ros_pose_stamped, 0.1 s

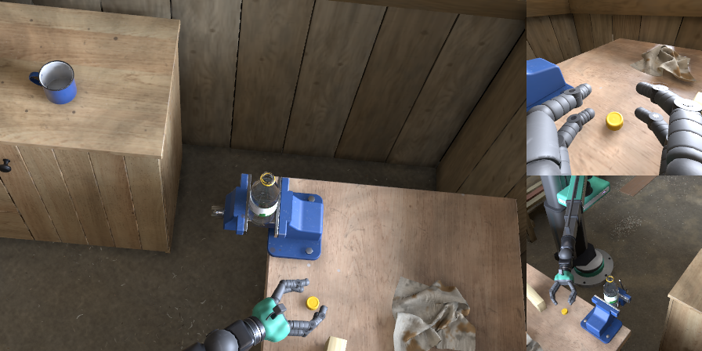R 619 -781 950, 56 -77 -29, -81 -59 0, 55, tips 18 -35 147, 18 35 147, -18 35 146, -18 -35 147. Camera 121 -580 2679, 42 -4 -91, 7 -99 7
pose: {position: {x: 0.6190, y: -0.7813, z: 0.9500}, orientation: {x: 0.715, y: -0.363, z: 0.532, w: 0.271}}
gripper: {position: 0.0546}
thumb: {thumb_x: 0.0184, thumb_y: -0.0354, thumb_z: 0.1467}
index: {index_x: 0.0184, index_y: 0.0351, index_z: 0.1467}
middle: {middle_x: -0.0184, middle_y: 0.0353, middle_z: 0.1464}
ring: {ring_x: -0.0184, ring_y: -0.0351, ring_z: 0.1468}

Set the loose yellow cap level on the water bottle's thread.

pose: {position: {x: 0.6254, y: -0.7892, z: 0.9368}, orientation: {x: 0.730, y: -0.370, z: 0.512, w: 0.262}}
gripper: {position: 0.0444}
thumb: {thumb_x: 0.0184, thumb_y: -0.0306, thumb_z: 0.1467}
index: {index_x: 0.0184, index_y: 0.0302, index_z: 0.1467}
middle: {middle_x: -0.0184, middle_y: 0.0304, middle_z: 0.1464}
ring: {ring_x: -0.0184, ring_y: -0.0302, ring_z: 0.1468}
